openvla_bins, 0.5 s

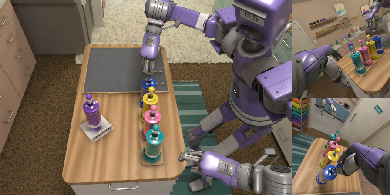R 18 -119 891, -5 64 77, -29 72 -63, 15, tips 14 31 125, 24 60 126, 6 61 125, -10 42 56. L 153 201 658, -33 34 88, 87 47 15, 85, tips 15 4 124, 24 -97 125, 7 -97 125, -10 -40 66. Base. Camera 849, 5 -64 -76

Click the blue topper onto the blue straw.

128 135 137 128 128 128 0 128 128 128 128 128 128 128 128 128 128 128 128 128 128 128 128 128 128 227 128 128 128 128 128 128 128 128 128 128 128 128 128 128 128
